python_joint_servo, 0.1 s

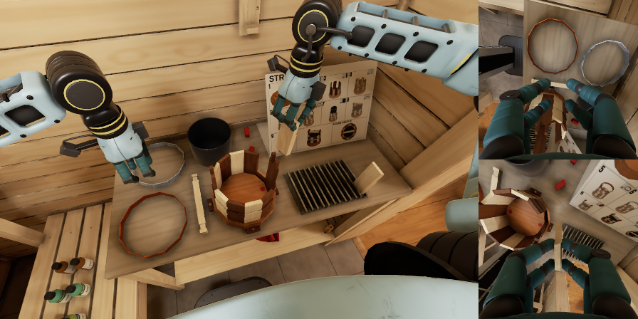R joints 107 58 -97 109 -80 95 -65, 449 -241 1109, 0 -2 -100, 43 -90 2, 5, tips 18 -10 129, 19 10 130, -19 10 130, -19 -11 130. L joints 93 43 -87 112 94 -94 -101, 426 131 1071, 0 0 -100, 99 16 0, 22, tips 19 19 131, 19 -19 131, -19 -18 131, -19 19 131. Torso joints 771. Base. Head -15 54. Camera 125 -19 1461, 56 -15 -81, -26 -96 0
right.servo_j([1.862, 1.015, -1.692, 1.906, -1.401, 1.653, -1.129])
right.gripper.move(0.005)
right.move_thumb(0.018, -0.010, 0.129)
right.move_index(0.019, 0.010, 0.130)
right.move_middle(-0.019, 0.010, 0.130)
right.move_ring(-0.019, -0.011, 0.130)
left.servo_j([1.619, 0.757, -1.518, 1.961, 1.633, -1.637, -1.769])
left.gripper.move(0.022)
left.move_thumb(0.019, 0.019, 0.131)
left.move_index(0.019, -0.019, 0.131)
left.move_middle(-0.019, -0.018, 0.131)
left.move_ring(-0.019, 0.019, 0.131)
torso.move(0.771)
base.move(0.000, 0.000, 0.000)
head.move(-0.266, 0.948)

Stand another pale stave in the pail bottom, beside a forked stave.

right.servo_j([1.858, 0.895, -1.685, 1.865, -1.379, 1.631, -1.121])
right.gripper.move(0.000)
right.move_thumb(0.018, 0.002, 0.124)
right.move_index(0.019, -0.010, 0.120)
right.move_middle(-0.019, -0.011, 0.119)
right.move_ring(-0.019, 0.011, 0.119)
left.move_ring(-0.019, 0.018, 0.131)
